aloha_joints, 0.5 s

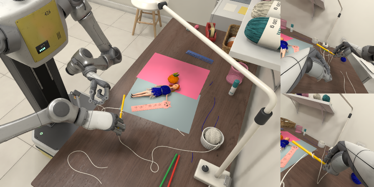R joints 46 72 -63 128 21 -40 82, 620 -186 127, 24 34 -91, 92 23 33, 3, tips 17 41 134, 25 60 135, 6 61 135, -11 56 132. L joints 28 11 -65 128 -20 -82 120, 483 -137 125, 29 -81 -50, -94 -34 0, 0, tips 19 -46 122, 20 -56 122, 7 -48 68, -11 -47 60. Torso joints 606. Camera 904 -530 833, -31 58 -76, 88 48 0
[0.493, 0.191, -1.141, 2.228, -0.345, -1.432, 2.100, 0.00, 0.019, -0.046, 0.122, 0.020, -0.056, 0.122, 0.007, -0.048, 0.068, -0.011, -0.047, 0.060, 0.806, 1.258, -1.092, 2.232, 0.369, -0.704, 1.431, 0.03, 0.017, 0.041, 0.134, 0.025, 0.060, 0.135, 0.006, 0.061, 0.135, -0.011, 0.056, 0.132, 0.606]

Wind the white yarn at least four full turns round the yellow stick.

[0.504, 0.179, -1.136, 2.229, -0.338, -1.447, 2.094, 0.00, 0.022, -0.069, 0.109, 0.025, -0.035, 0.108, 0.007, -0.048, 0.068, -0.011, -0.046, 0.060, 0.805, 1.259, -1.092, 2.232, 0.369, -0.704, 1.431, 0.00, 0.012, 0.055, 0.129, 0.024, 0.052, 0.132, 0.006, 0.055, 0.132, -0.011, 0.056, 0.132, 0.607]
